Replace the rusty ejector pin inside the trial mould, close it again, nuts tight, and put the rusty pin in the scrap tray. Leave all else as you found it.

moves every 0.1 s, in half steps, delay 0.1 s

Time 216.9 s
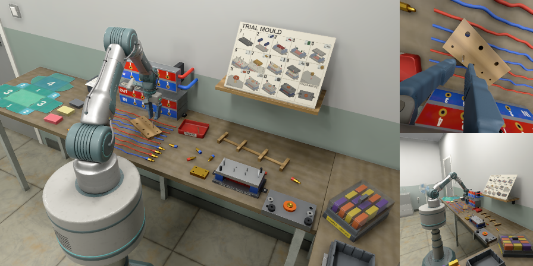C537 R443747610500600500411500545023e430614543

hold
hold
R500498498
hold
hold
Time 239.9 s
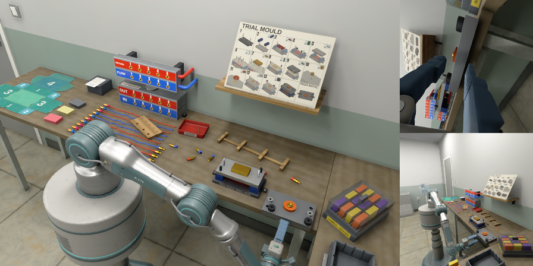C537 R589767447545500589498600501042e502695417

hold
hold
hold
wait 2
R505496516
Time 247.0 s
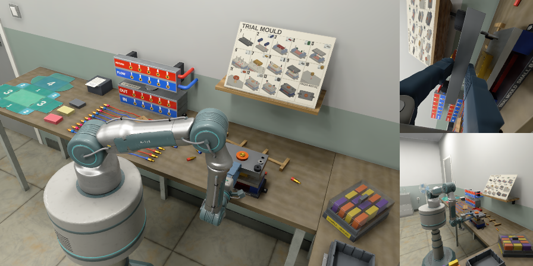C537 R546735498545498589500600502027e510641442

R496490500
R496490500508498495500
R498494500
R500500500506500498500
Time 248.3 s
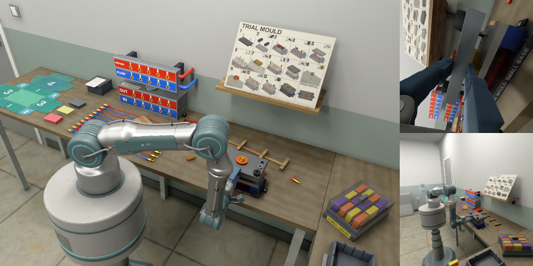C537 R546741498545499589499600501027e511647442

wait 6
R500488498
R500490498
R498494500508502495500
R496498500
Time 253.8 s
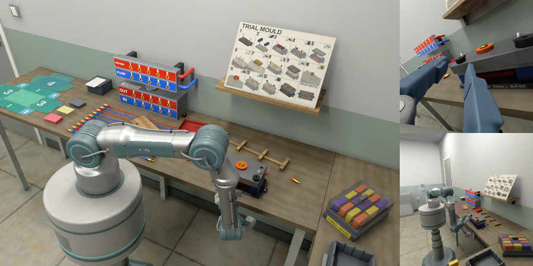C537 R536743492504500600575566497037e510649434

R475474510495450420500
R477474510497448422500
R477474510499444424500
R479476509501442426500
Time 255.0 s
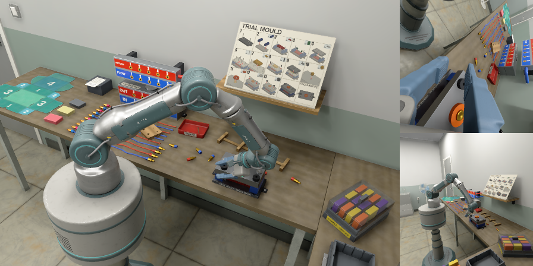C537 R525729498439565545494440580037e500616465

R499490512510420447500
R501494512511418449500
R503496512511416451500
R505502512511412455500
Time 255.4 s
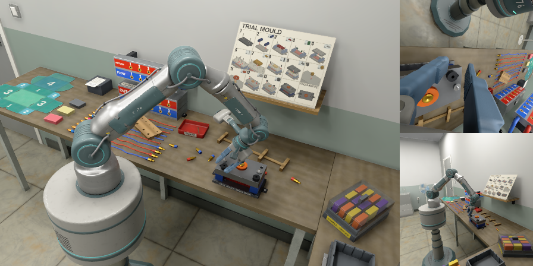C537 R526728500449584520436448557037e490604476

R505508514509410459500
R505512514508414463500
R505512512506422468500
R504510506504438476500
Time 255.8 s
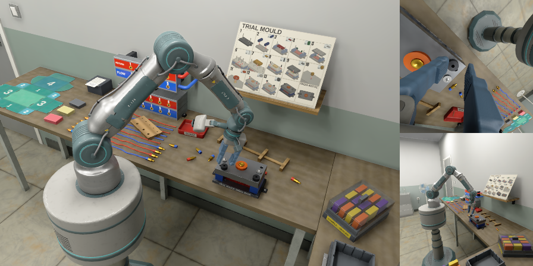C537 R527730503476597499403476490037e481597483

R502512504503454484500
R500516502501476490500
R496520500
R496514500
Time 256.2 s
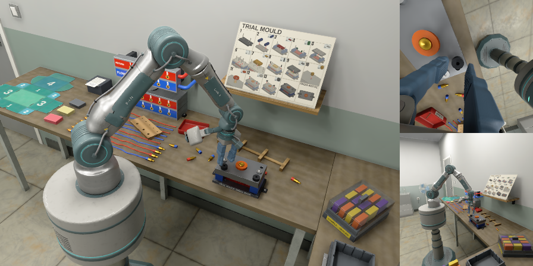C537 R529733504491600496411490456037e478595485

hold
hold
hold
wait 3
R498510500
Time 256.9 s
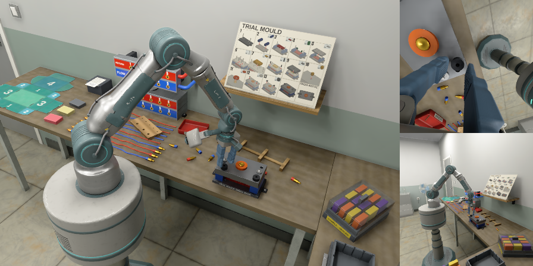C537 R528735505491600496411490456037e479596486

R500524500
R500526500502498500500
R500520500
R500510500
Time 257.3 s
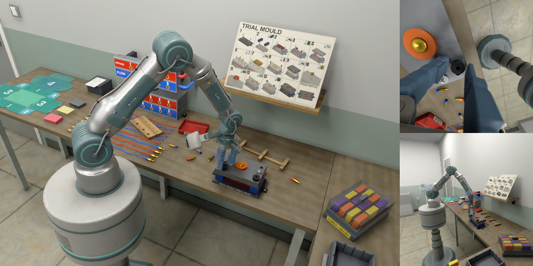C537 R529740505491600496411490456037e481598486

R500504502
hold
R498498500
R498496500500500498482
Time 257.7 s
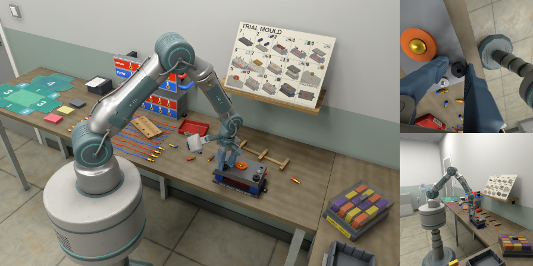C537 R529741505491600496411491455037e483599487

hold
hold
R498498500
hold
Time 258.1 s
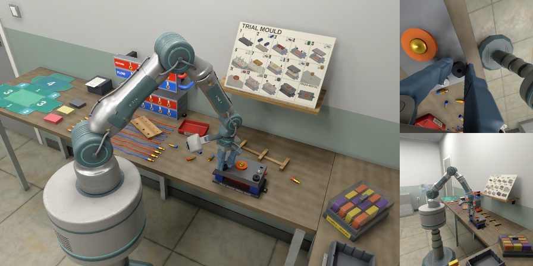C537 R529741505492600496411491455029e482599487

hold
R498480498500492500500
R498464500500484500500
R498462506500474500500
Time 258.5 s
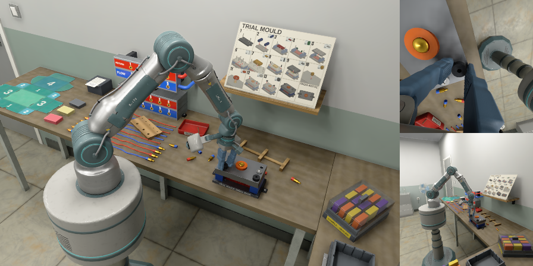C537 R530739505492600496413491452029e482599487

R499470512500466500500
R503480522498460500500
R504490530498460500500
R504498534500462500500
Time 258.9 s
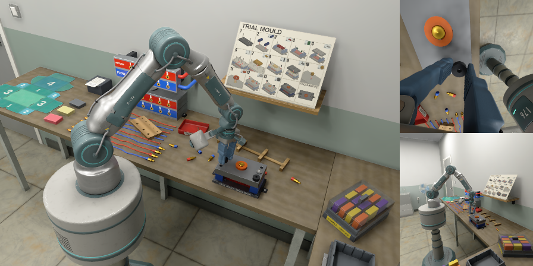C537 R531734508493600494428491431029e478596487

R504500534502468498500
R504504526502478498500
R499510516500488500500
R498508506
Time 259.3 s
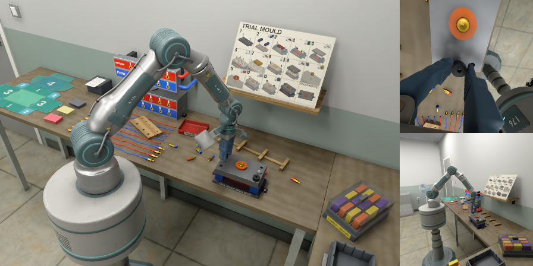C537 R532735515495600493444491417029e479598492

hold
hold
hold
hold
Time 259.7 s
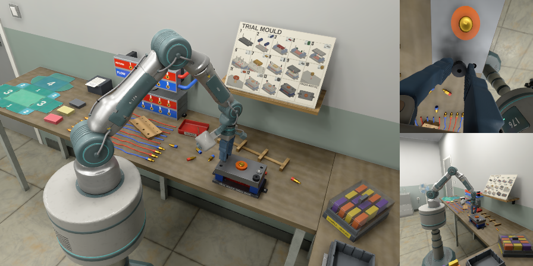C537 R532736515495600493445491417029e479599492

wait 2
R496498500
R496500500500500498500
R498504500
R498504500
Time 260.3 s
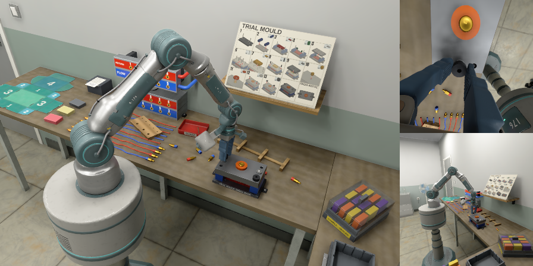C537 R532737515495600492445491417029e479599493

R498506500
R498504500
hold
R498498500
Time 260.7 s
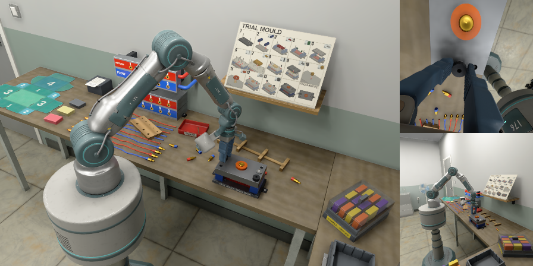C537 R532738515495600492445491417029e480600493

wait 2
R494498504502546500500
R491498511502592500500
R491498513500610500500
R493498515502612500500
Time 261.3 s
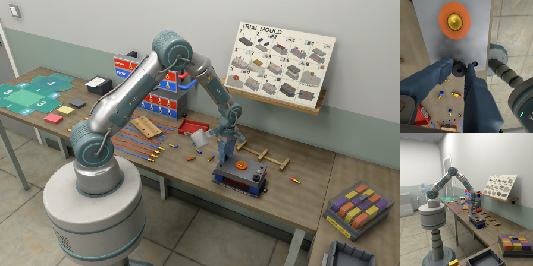C537 R531738516494600494428491432029e480600493

R497498516502612500500
R499498516502612500500
R503498516502612498500
R505498514502610500500
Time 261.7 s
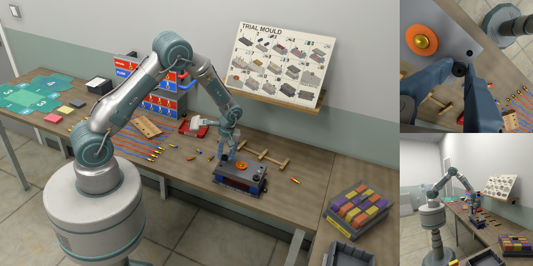C537 R530738519491600501402491517029e481600492

R509498511502610500500
R511498509500612498500
R513498507500612498500
R512498505502612498500
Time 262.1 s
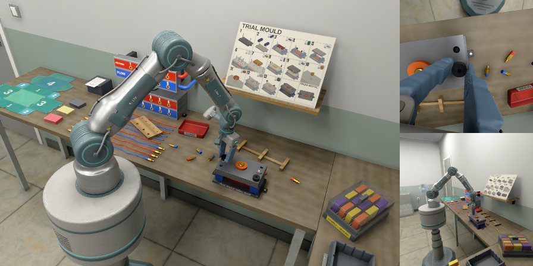C537 R532738522495600507446492584029e481600492

R514498501502612498500
R514498499500610498500
R512498495500610498500
R511498491500610498500
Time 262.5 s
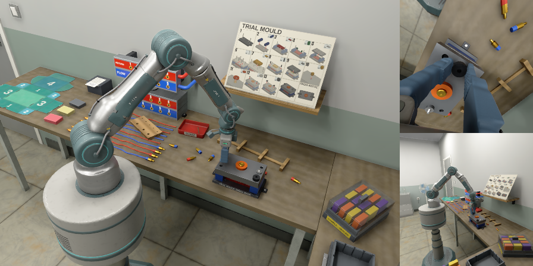C537 R535738522501600508526492596029e480599491

R509498489500610498500
R507498487500610498500
R503498486500610500500
R501498484500610500500
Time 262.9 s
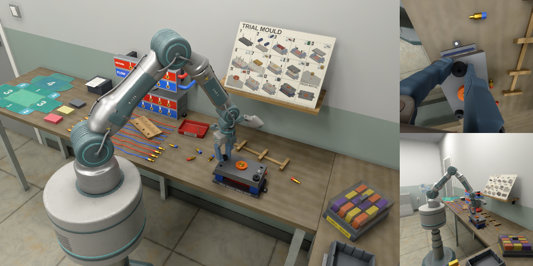C537 R537738521507600505583492555029e479598492

R497498484500610500500
R495498484498606500500
R493498488498582500500
R495498492498554500512
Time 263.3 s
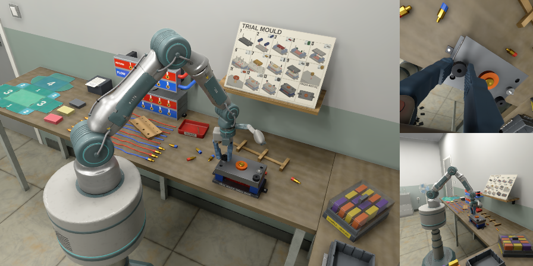C537 R538738517508600498594492467029e479599492

R498498494498526500500
R502498498500500500500
R506498506500452500500
R507496514500406500500
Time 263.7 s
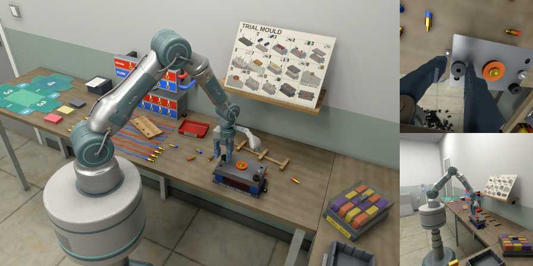C537 R538739516507600496584492446041e479599493

R503496518500384500500
R499496520500380498500
R493498518502380498500
R487498517502382500500
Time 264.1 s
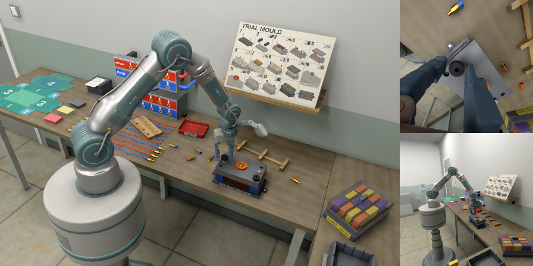C537 R539739520508600501597492521041e480599492

R483496515502382500500
R481496513500382500500
R478496507500380500500
R478498503502380500500
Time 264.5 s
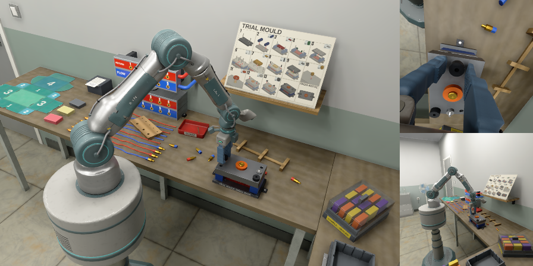C537 R536738523504600507545492589041e480599492

R478498497502382502500
R478498493500382502500
R479498491500382500500
R481498487500382500500
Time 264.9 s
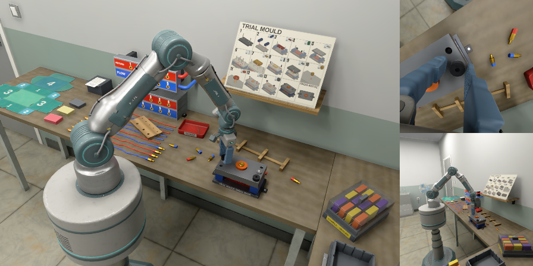C537 R532739523496600508459492591041e480599492

R485496483500382500500
R489496481500380500500
R493498480498382500500
R497498480498382500500
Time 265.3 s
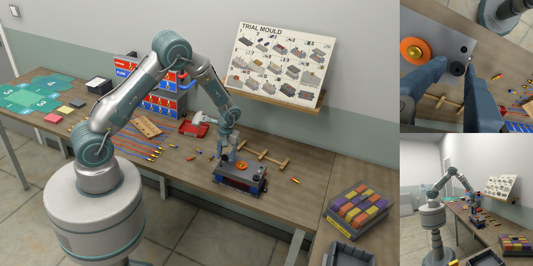C537 R529738520492600503404492525041e480599492

R503498480498382500500
R507496480498382500500
R511496483498382500500
R513498487498382500500
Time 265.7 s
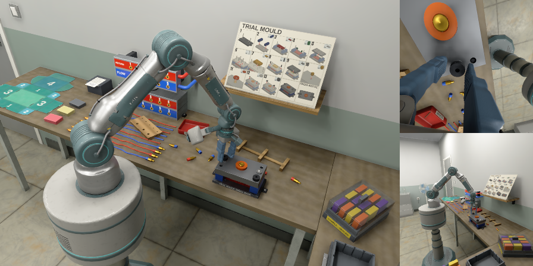C537 R530739516493600496414492450041e480600492

R515498491498382498500
R516498495500386498500
R510496501500414498500
R506496504500446498477
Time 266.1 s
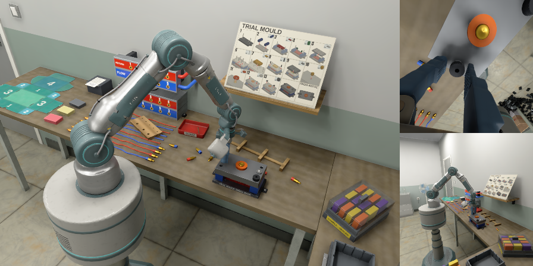C537 R534739514499600492495492400041e480600492

R500496506500474498500
R498498506
R496498504
hold
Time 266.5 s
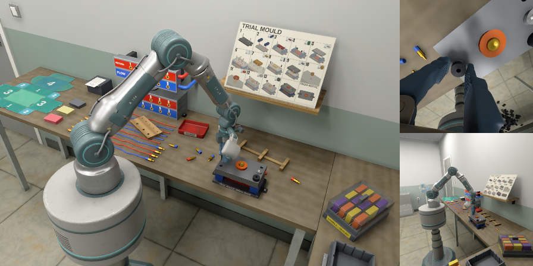C537 R535738514502600492520492402035e480599493

hold
hold
hold
R490498501500550500500
R484498501500598500500
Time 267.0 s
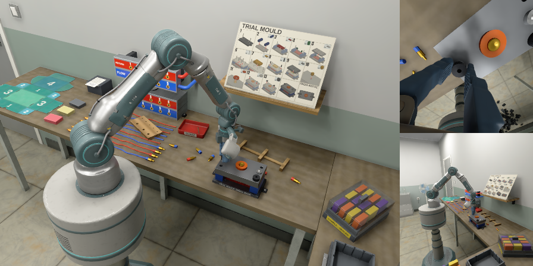C537 R535738515502600491520491402029e480599493

R482498505502618500500
R484498507502620502500
R487498511502618502500
R489498513502618500500
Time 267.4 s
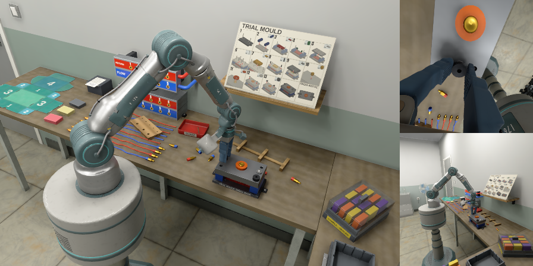C537 R532739515495600492443491418029e480600493

R491498515502620500500
R495498516502620500500
R499498518502620500500
R503498516502620500500
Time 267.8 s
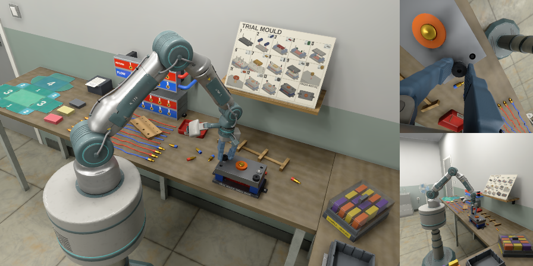C537 R530739518491600498402491481029e481600493

R507498516502618498500
R509498513502618498500
R511498511502620498500
R515498507502620498500
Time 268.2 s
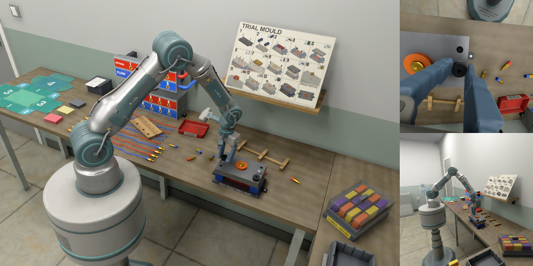C537 R531739521493600505424491564029e481600492

R514498503500618498500
R514498501500618498500
R514498497500618498500
R514498493500618498500
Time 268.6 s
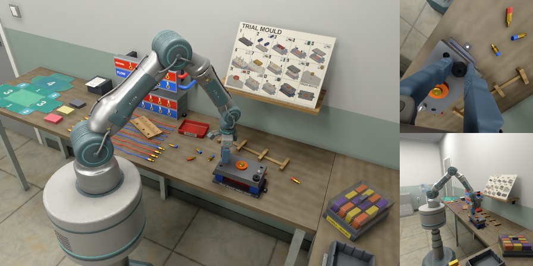C537 R534739522500600508514492599029e480599491

R511498489500616498500
R509498487500614498500
R505498486498612498500
R503498484498612500500
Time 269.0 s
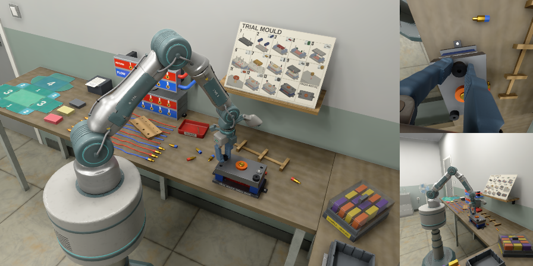C537 R537739521506600506578492562029e480599492

R499498484500616500500
R497498484500616500500
R495498486498592500500
R493498492498562500512
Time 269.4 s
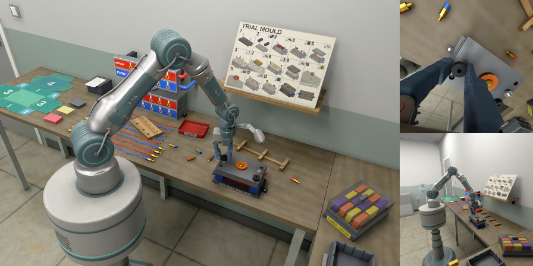C537 R538739518508600498595492471029e479599492

R498498494500532500500
R502498496500508500500
R504496504498462500500
R507496512498412500500
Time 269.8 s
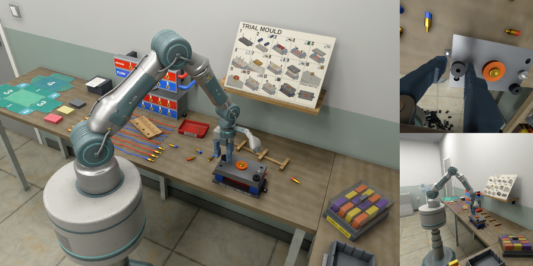C537 R538739516507600496583492445041e480599493

R503496518500386500500
R499498520502382500500
R493498518502380498500
R489498517502380498500
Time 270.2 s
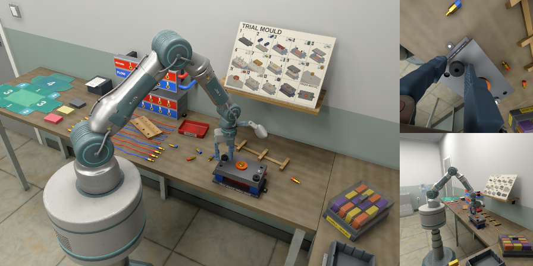C537 R539739519508600501598492517041e480599493

R485496515502382500500
R481496513500382500500
R479496509500382500500
R476496506500380502500
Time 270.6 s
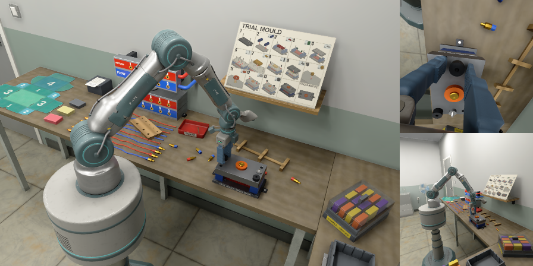C537 R537739523504600507549492587041e480599492

R478498499502380502500
R478498495502382502500
R479498489500382500500
R481498487500382500500
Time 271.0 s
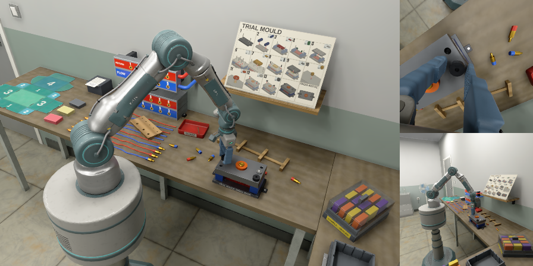C537 R533739523498600508473492596041e480599492

R483498485500382500500
R489496481500382500500
R493496480498382500500
R497498478498380500500
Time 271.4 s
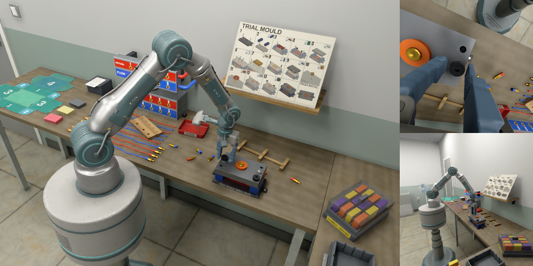C537 R529739520492600503405492530041e480599492

R501498480498380500500
R505498480498382500500
R509498483498382500500
R513498487498382500500
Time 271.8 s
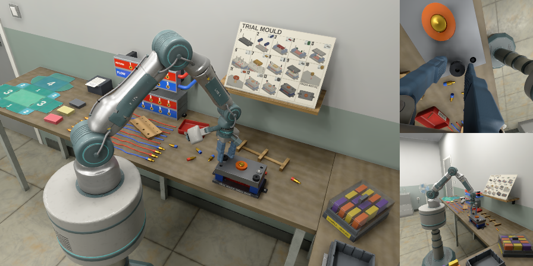C537 R530739516493600496417492444041e480600492

R515496491498382498500
R516496495500384498500
R512496499500408500500
R508498503498440500477
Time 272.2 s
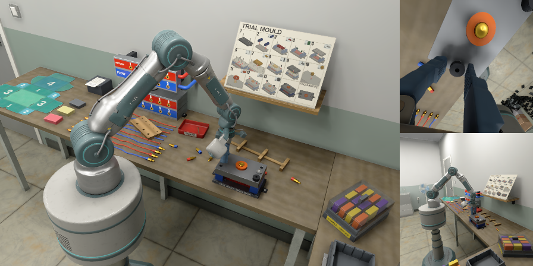C537 R534739514499600492491492401041e480600493

R502498506500470498500
R496498506500490498500
R496496504
hold
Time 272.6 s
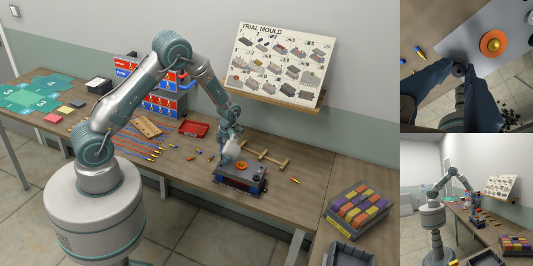C537 R535739515502600492520491402029e480600493

hold
hold
R496496500
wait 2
R490496501502550500500
R484496501502600500500
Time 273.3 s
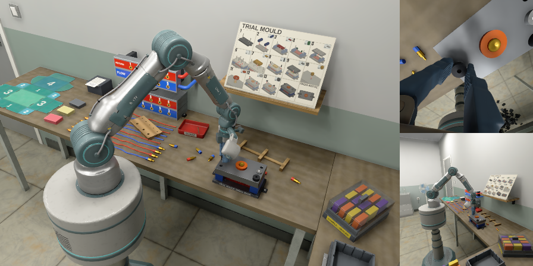C537 R535739515502600491520491402029e480600493

R482496505500618500500
R482496507500618500500
R485496511502620500500
R487496515502620502500
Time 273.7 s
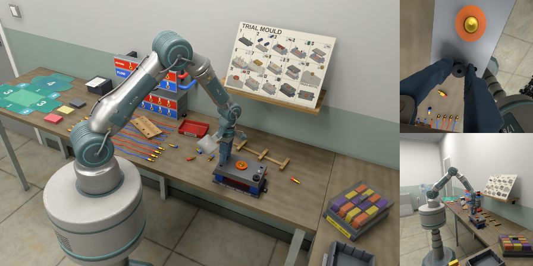C537 R532739515496600492444491418028e480600493

R491496517502620502500
R495496518502620500500
R499496518502620500500
R503496518502618500500
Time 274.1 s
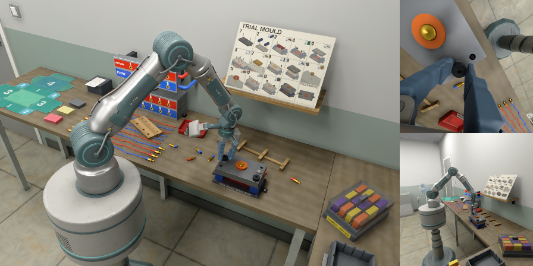C537 R530739518491600498401491492028e481600493

R507496516502618500500
R509496515502620498500
R513496511502620498500
R515496509502620498500
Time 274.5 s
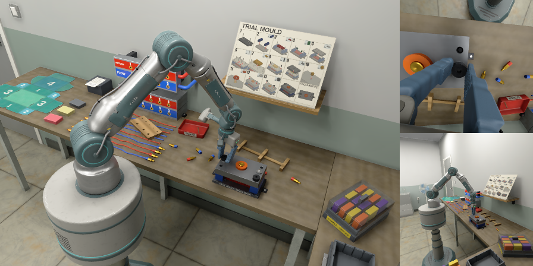C537 R531739521493600505431492572029e481600492

R516496505502620498500
R516496501502620498500
R516496497500620498500
R514496493500618498500
